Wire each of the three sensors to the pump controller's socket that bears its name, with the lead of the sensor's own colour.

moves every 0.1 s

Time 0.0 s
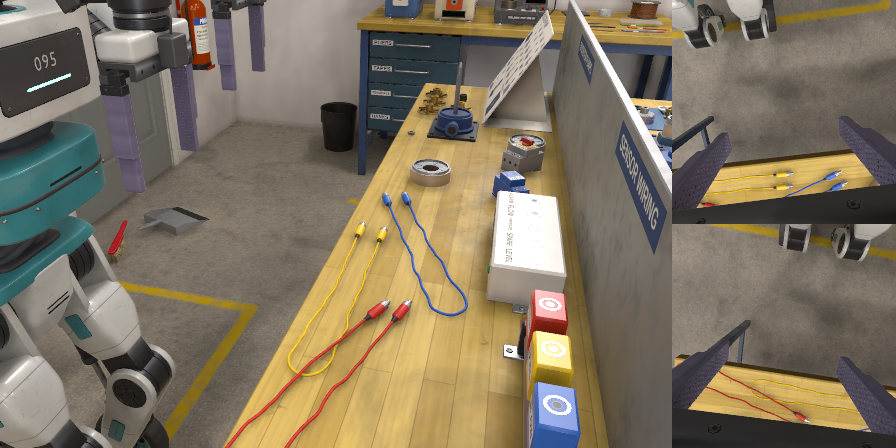C528 R446574424500600500524500597128e395519370 L459569515500600500524500597128e429515583

hold
B501500504
B504500515
B509500529
B513501542
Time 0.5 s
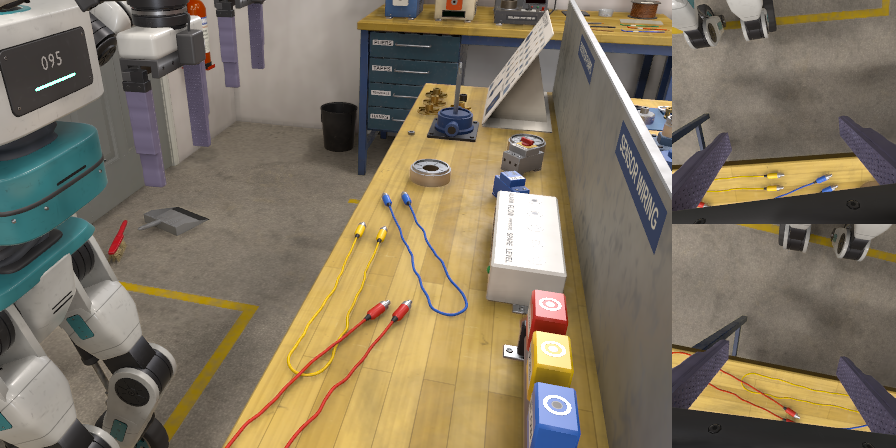C528 R452574429500600500518500598128e402519371 L459569521500600500518500598128e426515586

R502500501 L501501501 B516501553
R501500502 L500500502 B519501562
B521501568
B521501571
B521501570
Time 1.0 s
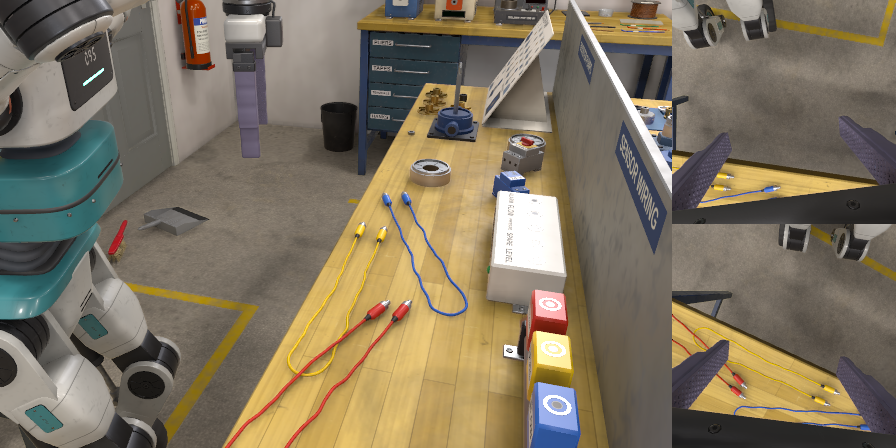C528 R474574455500600500493500600128e438518385 L457569545500600500493500600128e410515600

B520501567
B519501562
B516501553
B513501542
B509501530
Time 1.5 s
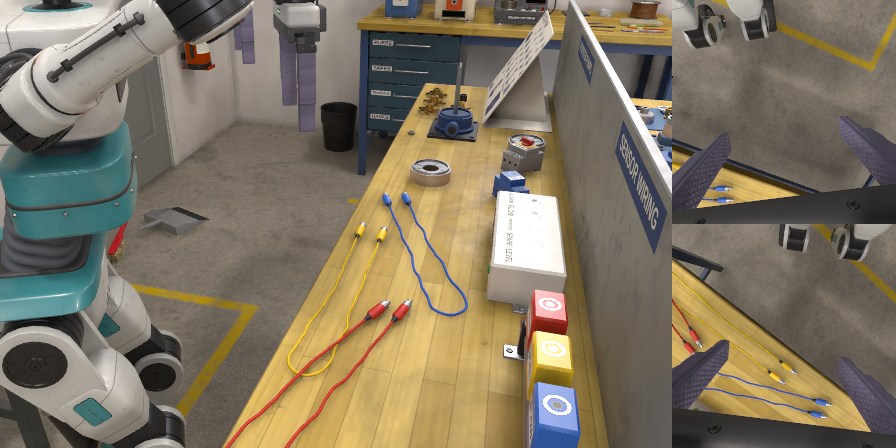C528 R486574479500600500472500596128e467518406 L451569564500600500472500596128e392515608

R500500499 L500500499 B504500516
R500500498 L501500498 B504500500
B514500483
B528499467
R503502500 B542498454
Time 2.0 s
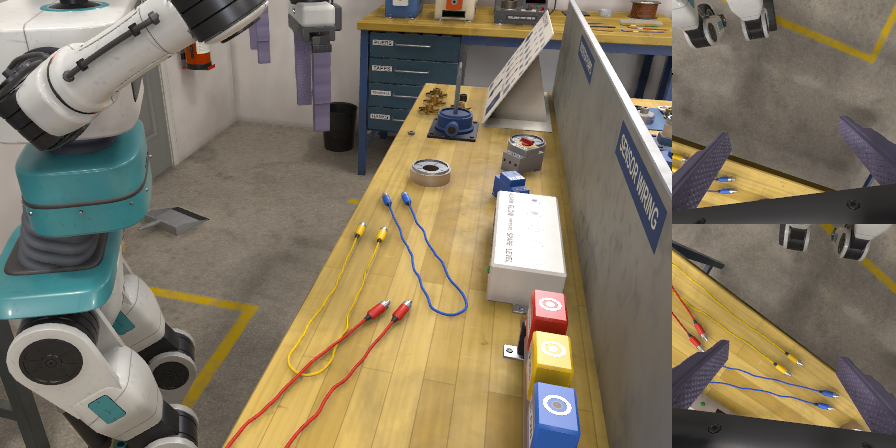C528 R494574475501600500478500597128e472519405 L464569562500600500477500597128e402515609

B551497444
B556497438
R500500499 L501500499 B557497437
B553497441
B544498450
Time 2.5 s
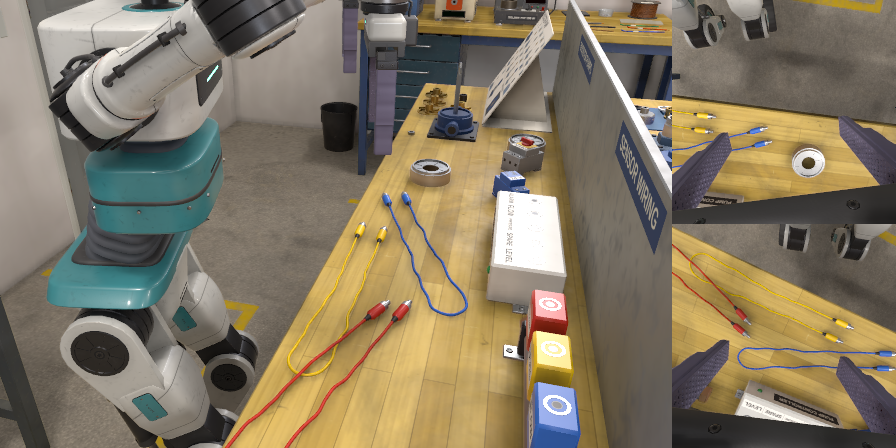C528 R519575454500600500501500600128e481519390 L510569545500600500501500600128e460515605

B532499463
B519499479
L497499501
R499499501 L497499502
hold
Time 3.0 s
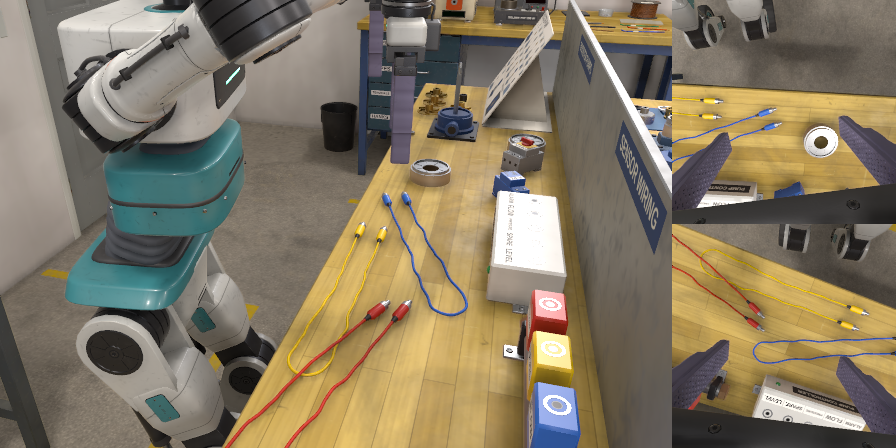C528 R523574448500600500506500600128e483519385 L519569540500600500506500600128e478515601

hold
hold
hold
hold
R497505495501502500460 L501500507
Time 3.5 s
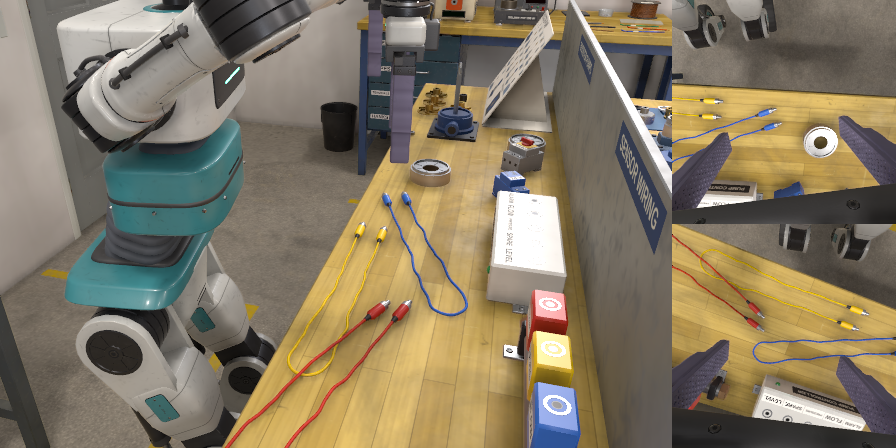C528 R523575448500600500506500600128e483519385 L519569540500600500506500600128e478515601

R495511490502505501460 L503500516
R494514489503510502460 L506500528
R495513489505514502500 L508500539
R495512490505516502460 L509501546e485515519
R495511491505517502460 L510500547e485514517
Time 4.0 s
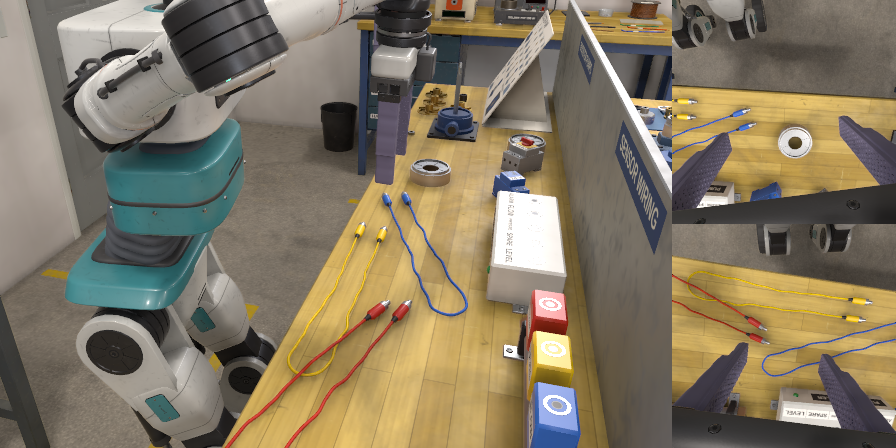C528 R520582441498600508530493595073e479524376 L523569560500600499506501600128e472522609

R495510492506517503460 L509500542e488513513
R496510492506517503468 L507500536
R496510491506517502500 L505500525
R496510491506517502500 L503500515
R496511492506517502500 L501500507
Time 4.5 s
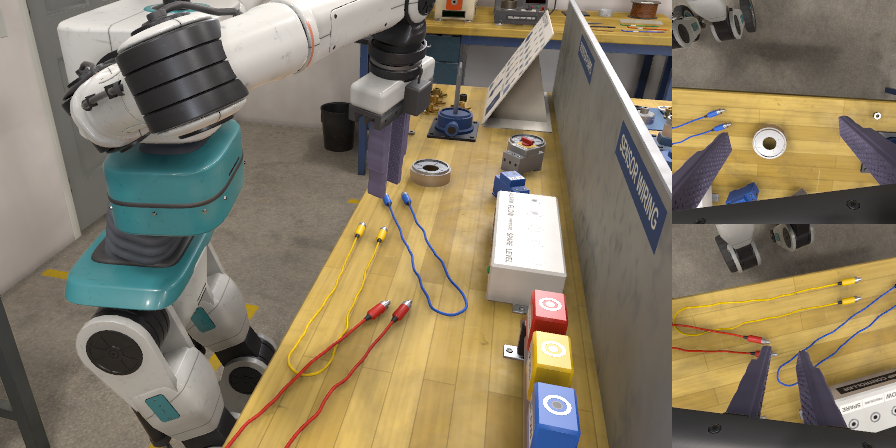C528 R518587437498598521560484578030e471530367 L526569575500600499506501600128e467527614

R497511492505517503500e484508487
R496511492505517503500e484508488
R496510493506517502500e482510487
R496511493506517502500
R497511493506517502500
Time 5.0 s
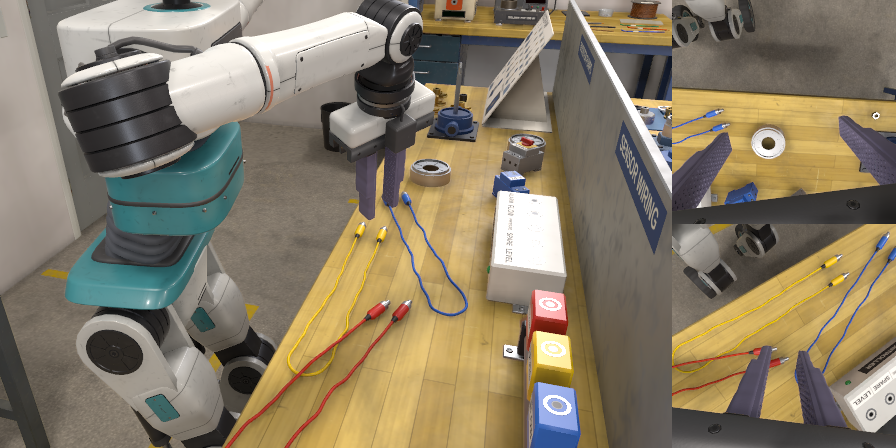C528 R516594433502595532583481552030e462536360 L526569575500600500506500600128e467527615

R497511493506517503500
R497511493506517503500
R497511494505517502500
R496512494505517502500
R496512494506517502500
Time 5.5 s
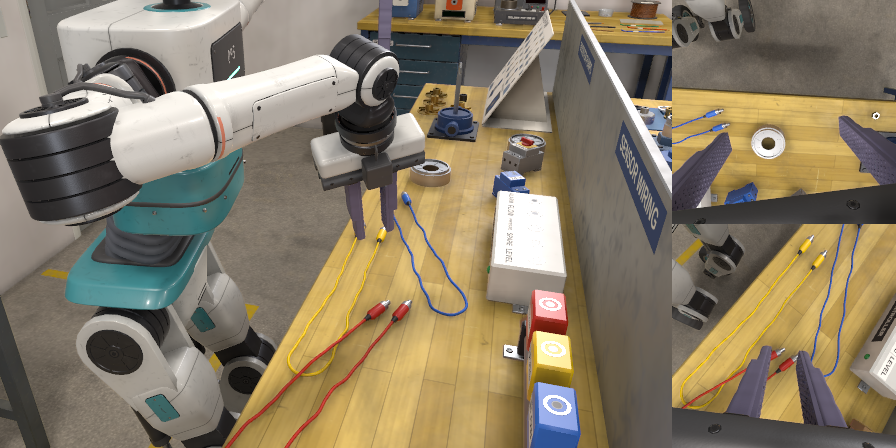C528 R514600429510591540596481520030e451543354 L526569575500600500506500600128e467527615

R497512494506517502500
R498512494506517502500
R498512495506517503500
R497512495505517503500
R497513495505517502500
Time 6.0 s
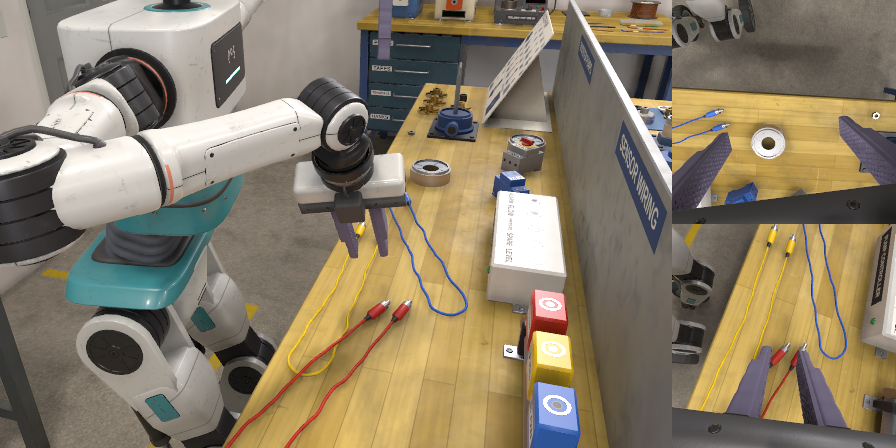C528 R513607426520587545598485485030e440551351 L526569575500600500506500600128e467527615

R498513496506517502500
R498513496506517502500
R499513496506517502500
R499513497506516503500
R499514497505517503500
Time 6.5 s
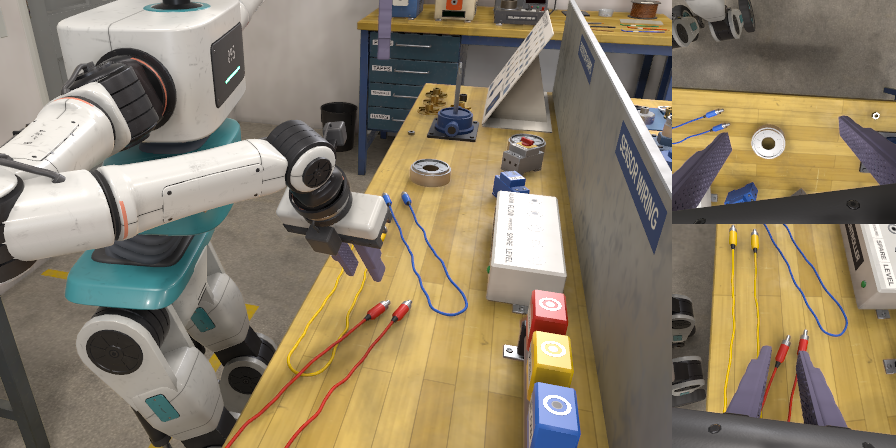C528 R512615424531583546588494453030e430556351 L526569575500600500506500600128e467527615

R499515497505517502500
R499518498505515501500
R499522499504513501500
R499520499503507501500
R500516500501502501500
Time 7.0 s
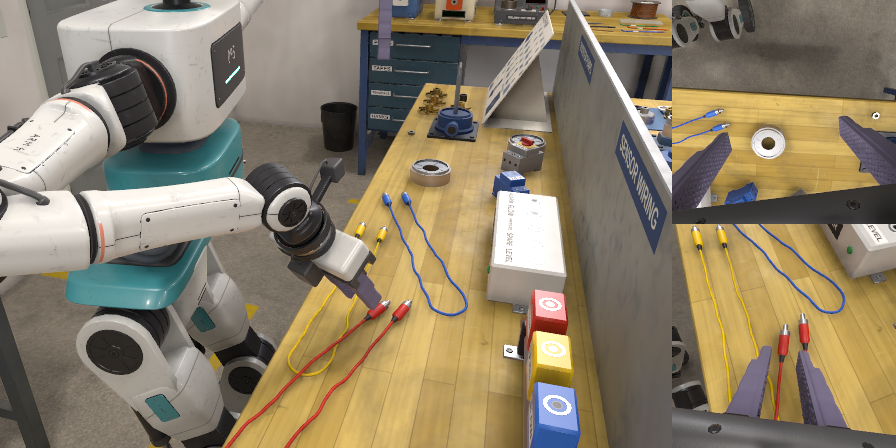C528 R512625423539581545575500434030e424558351 L526569575500600500506500600128e467527615

R500509500
R500503500
hold
hold
R501501502500500500495
R503502504
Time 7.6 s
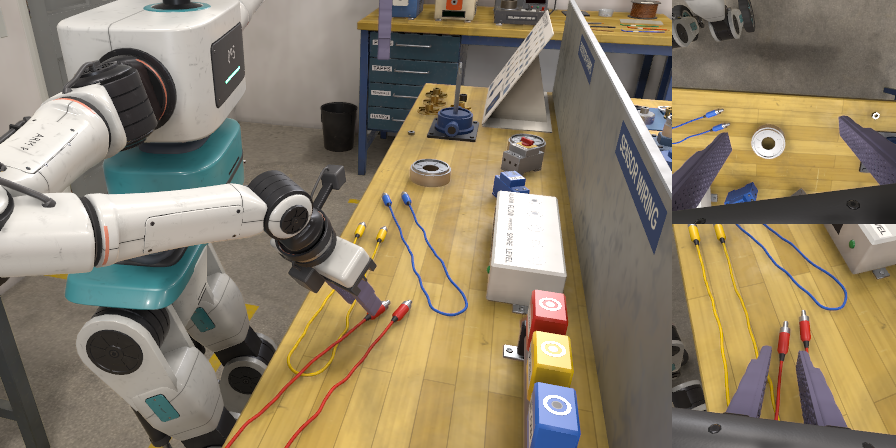C528 R512627424539581544575500434030e425558351 L526569575500600500506500600128e467527615

R506504508
R508506511
R508510512500499500500
R508512511
R506513507
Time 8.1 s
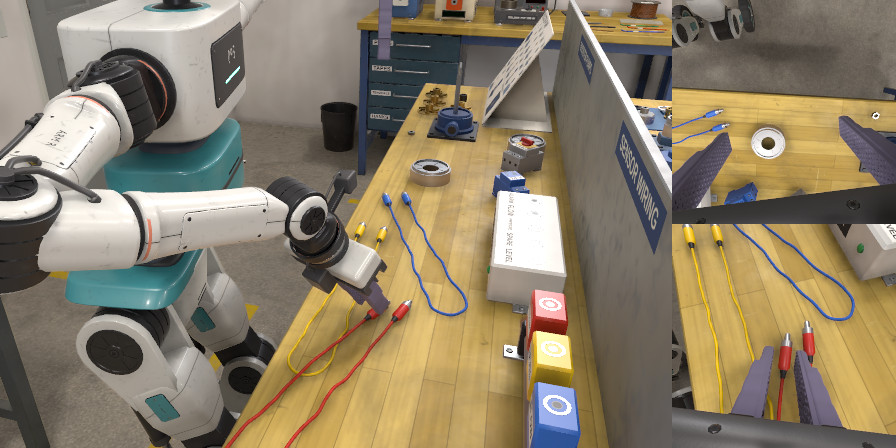C528 R516631429538581545576500435025e436556351 L526569575500600500506500600128e467527615

R504511504
R502508502
R501506501
hold
hold
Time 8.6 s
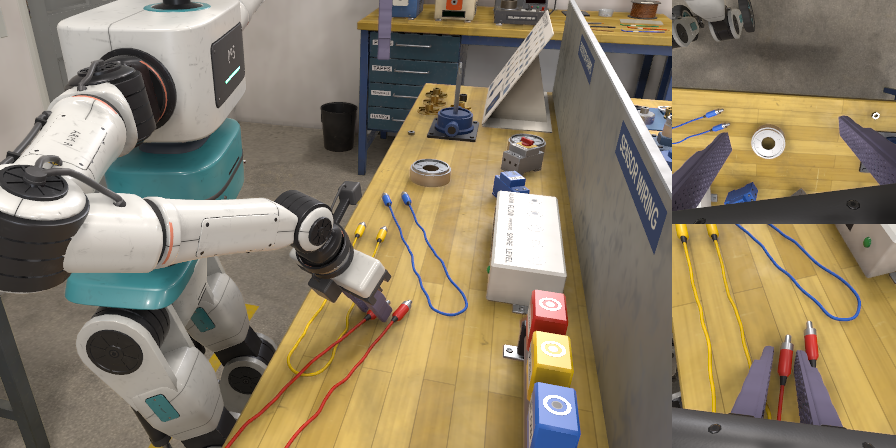C528 R517635430538581545576500435025e440556351 L526569575500600500506500600128e467527615

R499500500500500500475
hold
R500500500
hold
hold
hold
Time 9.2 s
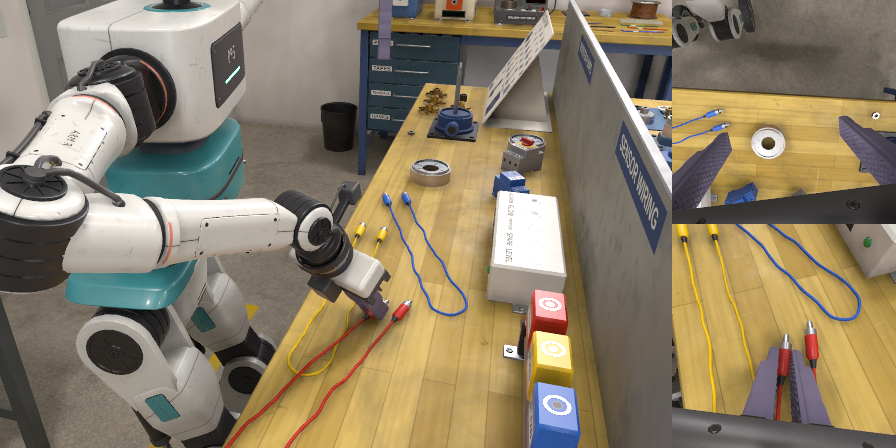C528 R517635430538581545576500435013e439556351 L526569575500600500506500600128e467527615

R501490499
R503479498
R505465497498498499500
R507455495496496499500
R507453495492494499500
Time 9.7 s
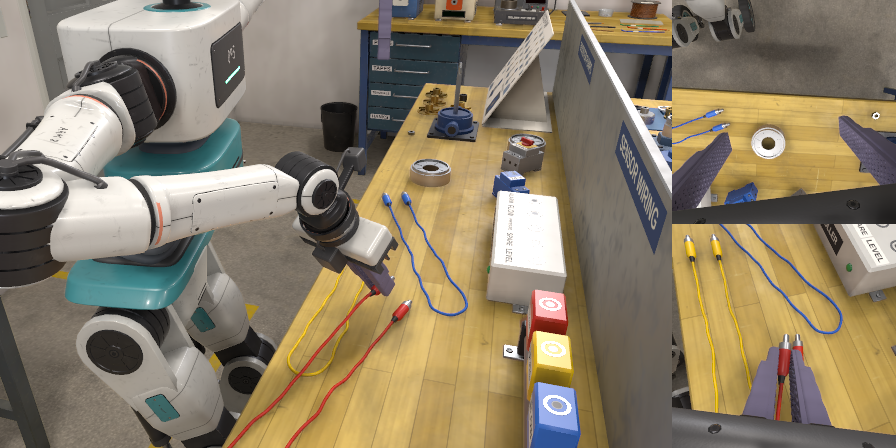C528 R519621429538582543578497437013e437555351 L526569575500600500506500600128e467527615

R508456495488491498500
R508461495486488497500e520482504
R508467494485488497500e521479505
R509469493485489497500
R511470493486489497500
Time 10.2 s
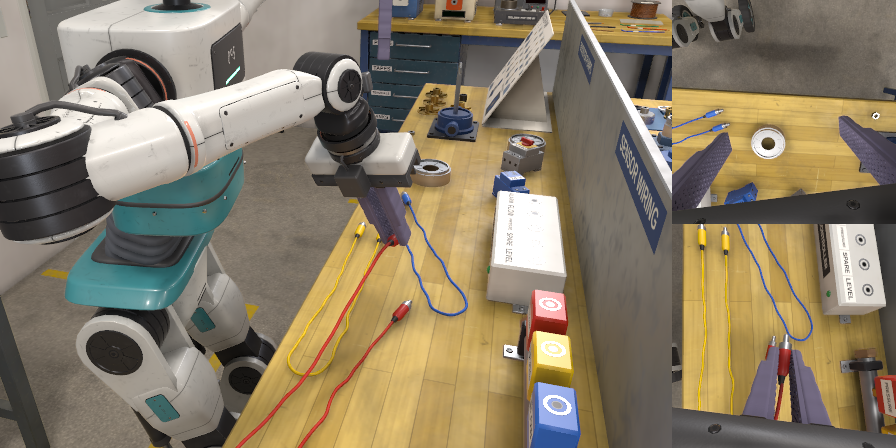C528 R523599426535589528588479457013e447546353 L526569575500600500506500600128e467528615

R512472492486488497500
R514474490485488497500
R518478487485489497500
R522484485486489497500
R527491487486488497500e519484512
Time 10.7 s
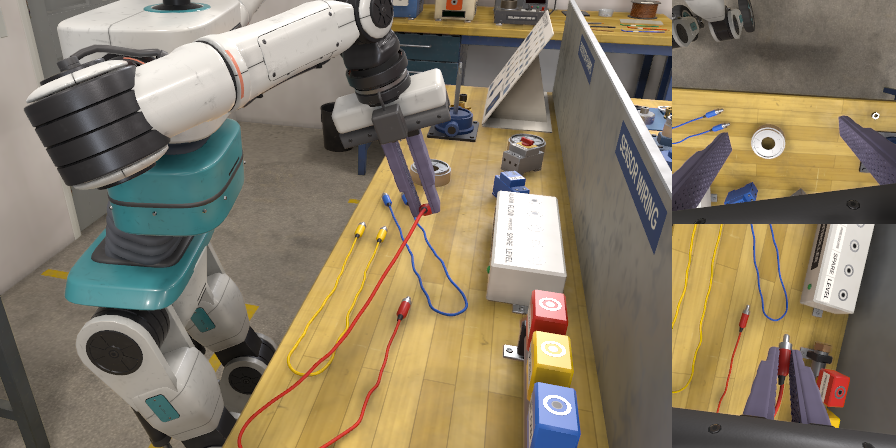C528 R533586419536593511593466486013e457536358 L526569575500600500506500600128e467527615

R530498492485488497500
R530500502485489496500
R529500512485489496500
R527500518486488496500
R525500521486488497500
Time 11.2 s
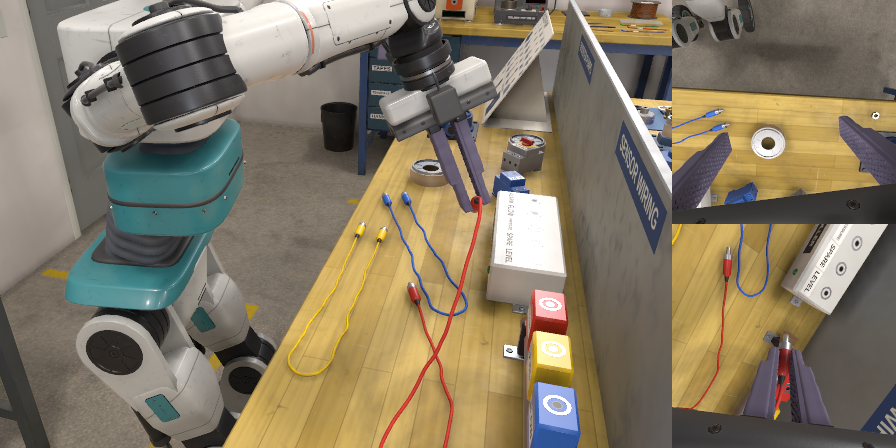C528 R549586422541591493590460518013e472528369 L526569575500600500506500600128e467527615

R523500523486489497500
R522500524486489496500
R521500525486488496500
R519500526486488497500
R519500527485488497500e520490535
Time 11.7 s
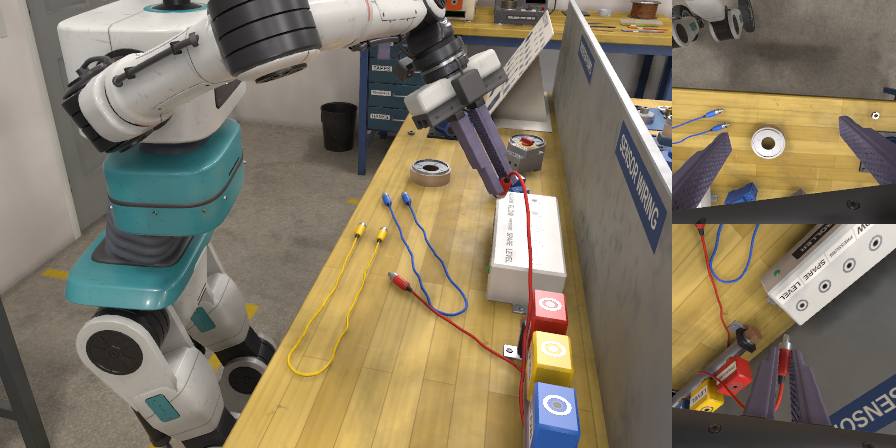C528 R561586436550584479580465548013e487523387 L526569575500600500506500600128e467527615

R519500527485488496500e518491536
R518500527486488496500e516495534
R518502527486489497500
R519503527486489497500
R519504526486488497500
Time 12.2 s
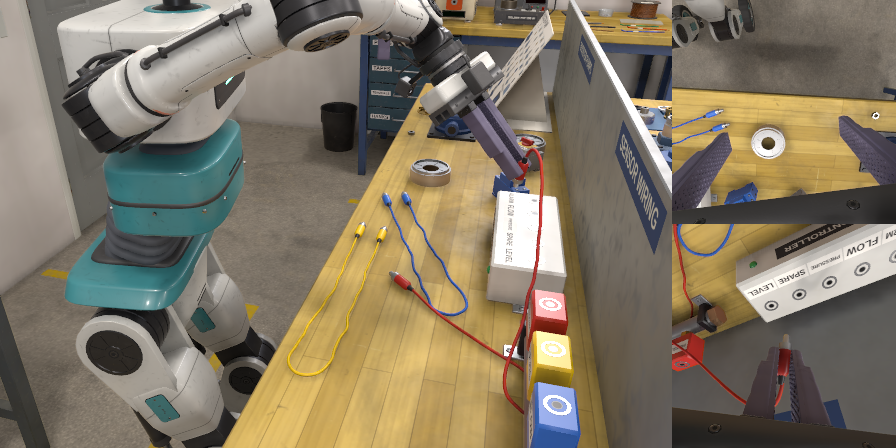C528 R571587451560573469565478573013e496521407 L526569575500600500506500600128e467528615

R519506526486488497500
R519510525486488496500
R521517526486488496500
R522524526487489497500
R519531519491492498500
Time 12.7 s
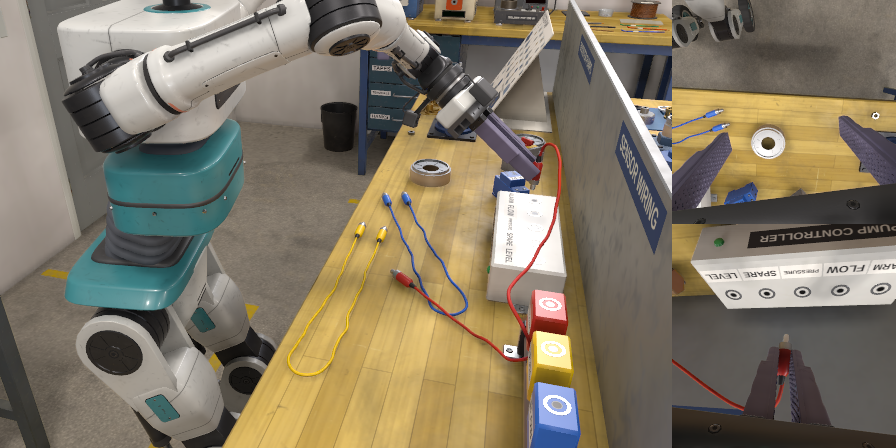C528 R582595466572560465546496589013e502527427 L526569575500600500506500600128e467528615

R514536510495495499500
R508530504
R504520501
R501510499
hold
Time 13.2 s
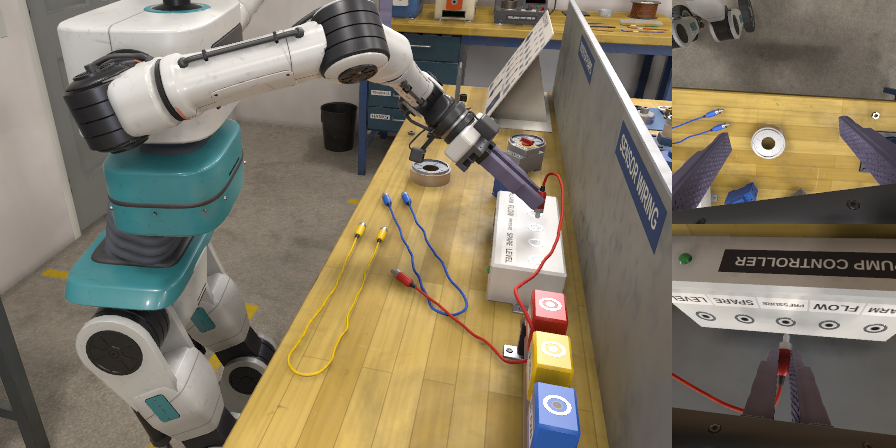C528 R586608469574558466542500591013e505536432 L526569575500600500506500600128e467528615

hold
hold
hold
R500502499
R499504498
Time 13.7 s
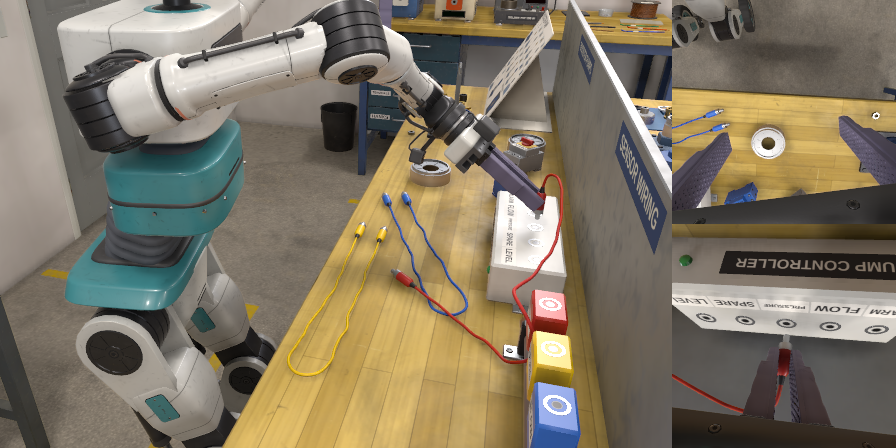C528 R586609469574558466542500591013e505536432 L526569575500600500506500600128e467528615

R499506498
R499506499
R500507500
R500509501
R500510501
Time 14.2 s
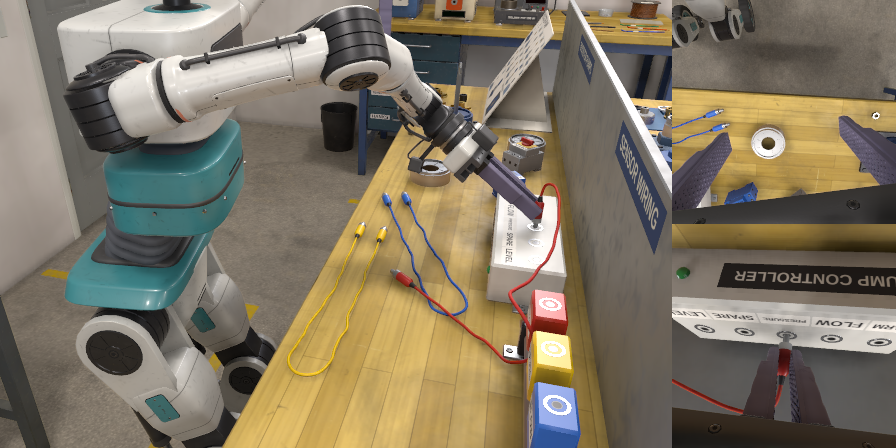C528 R586613468574558466542500591013e506538432 L526569575500600500506500600128e467528615

R500510500
R499511500500500501500
R499512501500500502500
R499511501
R499509501
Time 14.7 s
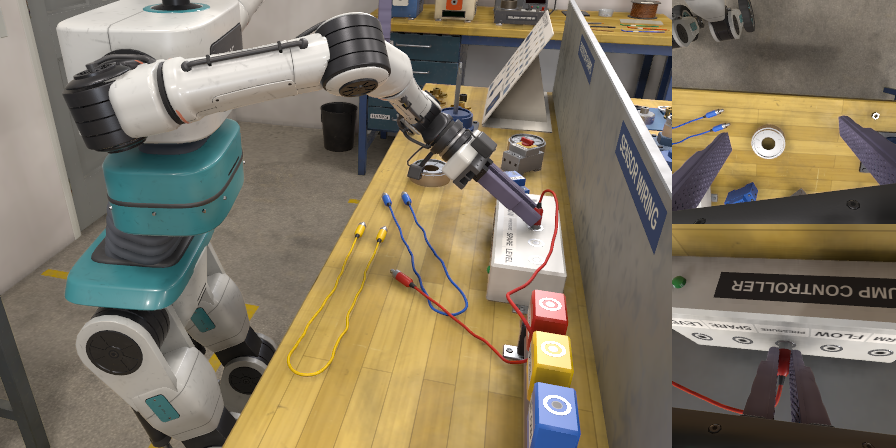C528 R586615468574557465542500591013e506540433 L526569575500600500506500600128e467528615

hold
hold
R499503500
R500500500500499500500
R500499500
R500499500500500500500
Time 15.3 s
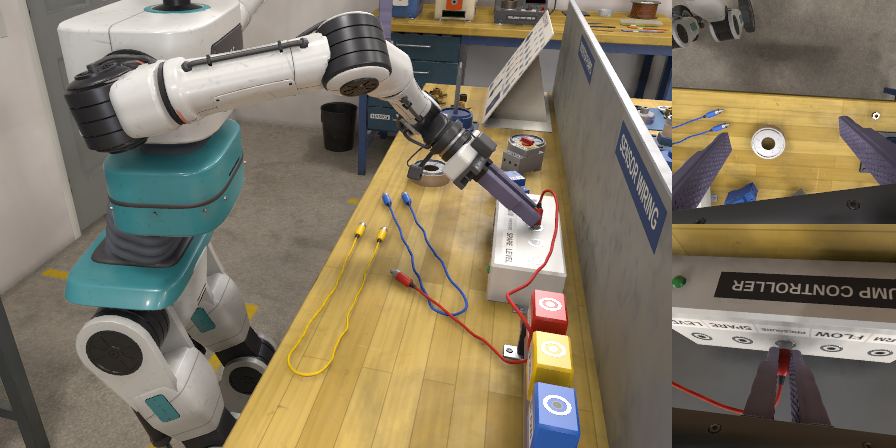C528 R586615468574557466542500591013e506540433 L526569575500600500506500600128e467528615

hold
hold
hold
R500499500500500500517
hold
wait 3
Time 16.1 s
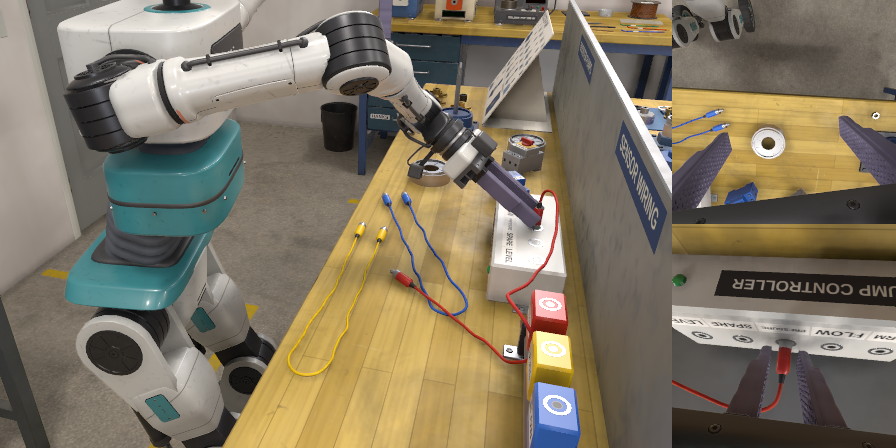C528 R586615468574558466542500591030e506540433 L526569575500600500506500600128e467528615

hold
R499500501
R494494503
R488487505
R480478508502501502500
R473472510504502504500
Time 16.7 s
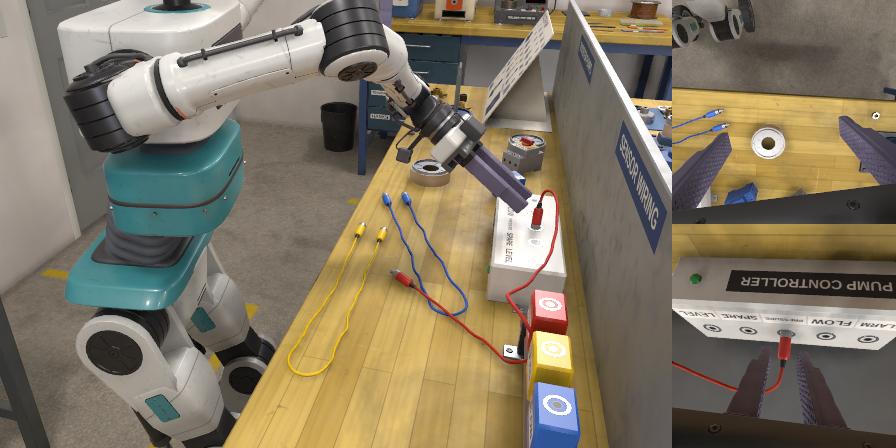C528 R579608471573560467542499591030e505535432 L526569575500600500506500600128e467528615

R472473507506503508500
R475480503509504512500
R477485500511504513500
R478489497511505514500
R478491494511505514500
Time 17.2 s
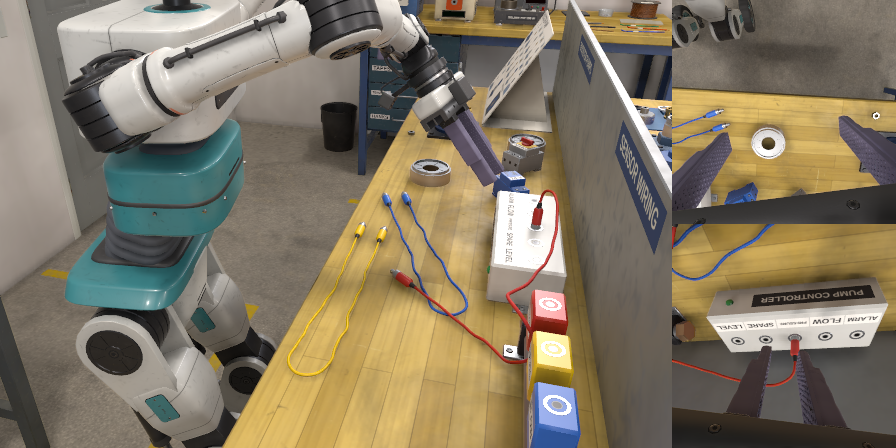C528 R565598471555580474550494586030e502526422 L526569575500600500506500600128e467528615

R479493492511504514500
R479496490511504514500
R479498488511505513500
R480501486511504513500
R480502485511504514500
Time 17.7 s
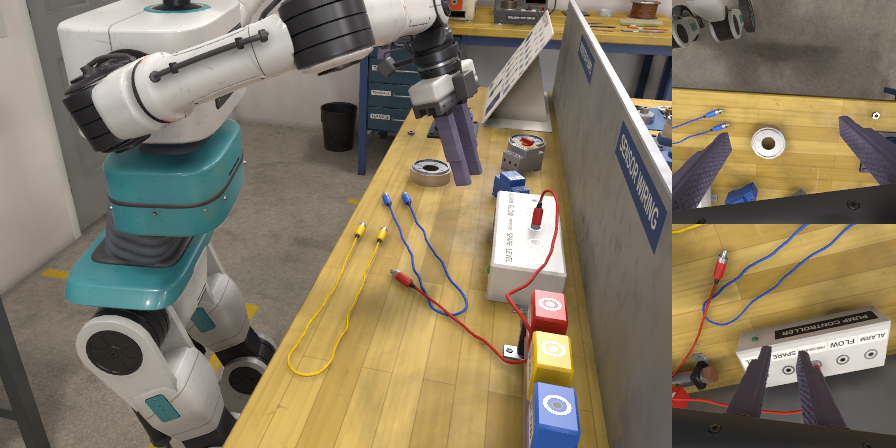C528 R554596465530595490559490580030e499527407 L526569575500600500506500600128e467528615

R482504485511504514500
R483505484511504513500
R483507483511505513500
R483508483511505514500e491511476
R484510483511504514500
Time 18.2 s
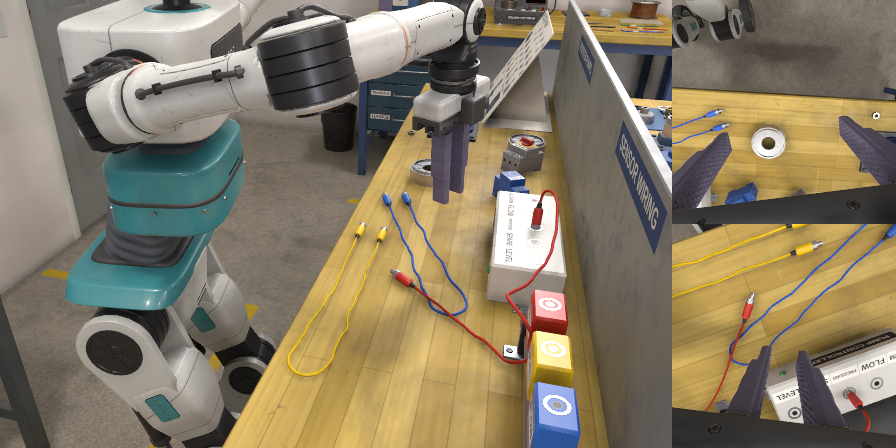C528 R544600456504599510568490573030e495534391 L526569575500600500506500600128e467528615

R485511484511504513500
R486513485511504513500
R487515487511504513500
R488517488511504514500
R489519489511504514500
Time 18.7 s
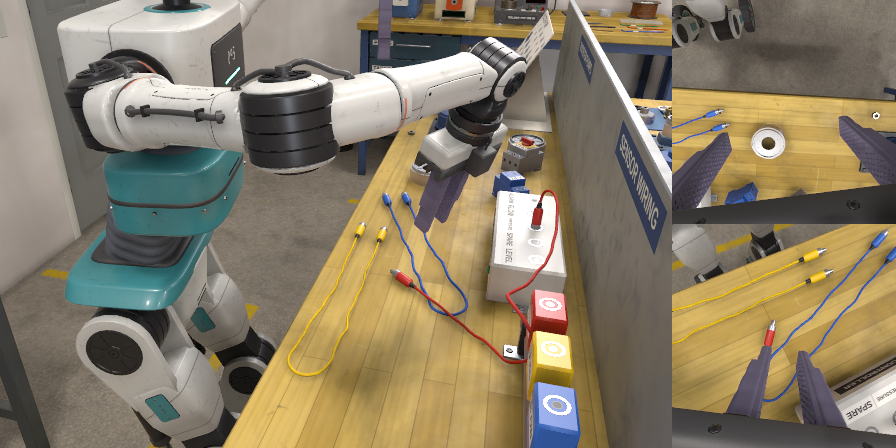C528 R537608448480593531576494565030e491544381 L526569575500600500506500600128e467528615

R491522491510504513500
R493525493510504513500
R495529496509504511500
R497531498507503508500
R498525499
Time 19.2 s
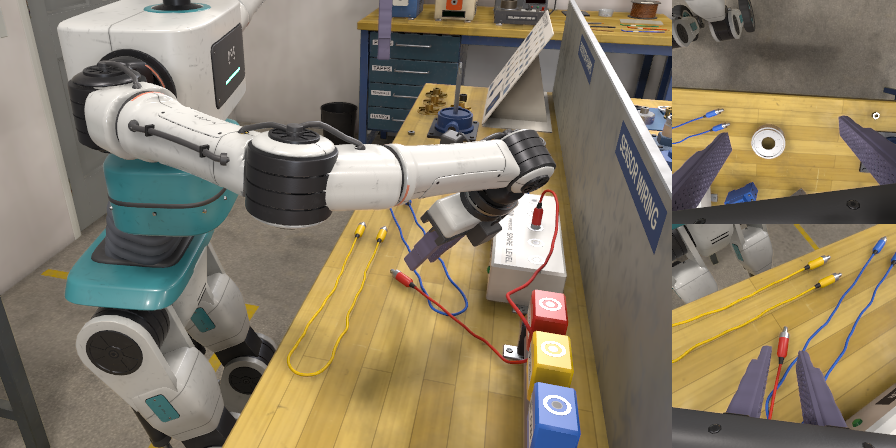C528 R534623445465581547580500560030e491558379 L526569575500600500506500600128e467528615

R500517500
R501509500500500500500
hold
hold
hold
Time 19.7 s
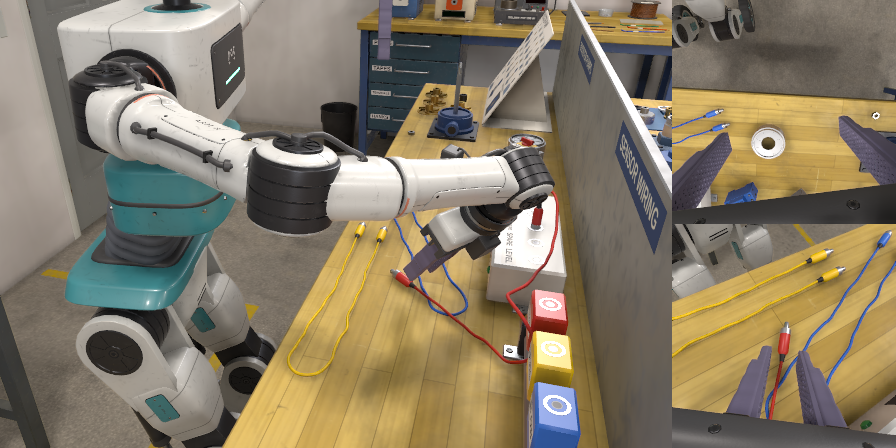C528 R534626445465581548580500560030e491560380 L526569575500600500506500600128e467528615

R498501502499500500497
R496502504
R494504507
R493507510
R492510511e500501500
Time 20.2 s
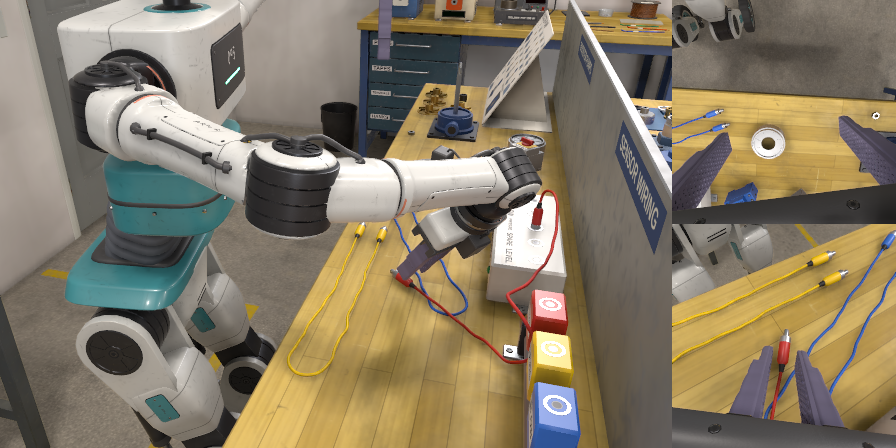C528 R531629449465581547580501560027e491561380 L526569575500600500506500600128e467528615

R492512511
R495512508
R497512504
R498509502
R499505501
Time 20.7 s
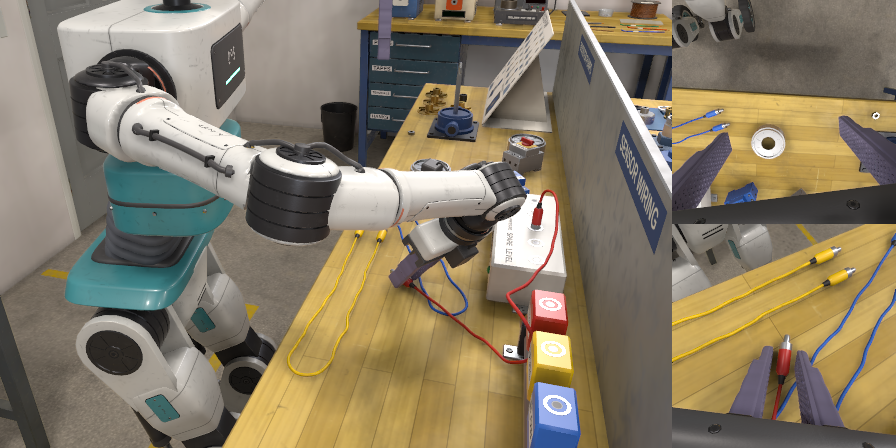C528 R529635452464581547580501560027e491563380 L526569575500600500506500600128e467528615

R500502501
R500501500
hold
R500500500500501499473
hold
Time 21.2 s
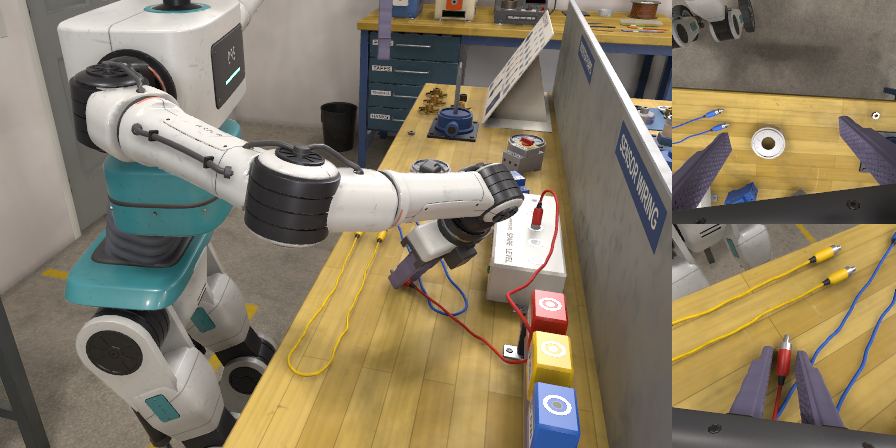C528 R529635452466581547581500559027e491563380 L526569575500600500506500600128e467528615

R500499500500500500500
hold
R500500500
hold
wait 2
R501491498
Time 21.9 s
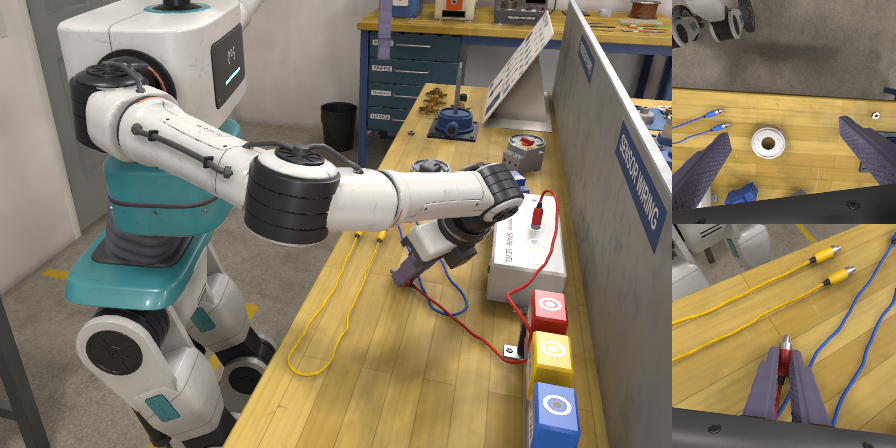C528 R529635452465581547581500559013e491563380 L526569575500600500506500600128e467528615

R503480496
R504467493499499499500
R505457491497498497500
R505454491493497492500e495469495
R505457491490496488500e495468496
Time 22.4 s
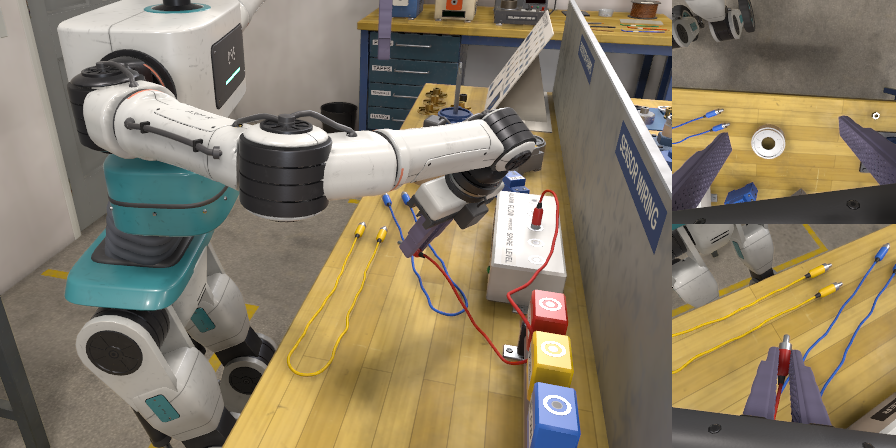C528 R531616448470586542579498561013e489553378 L526569575500600500506500600128e467528614

R505461491489496487500e495470498
R506464491489496487500e495471500
R506465490489496487500
R506466490488495487500
R507467488488495487500
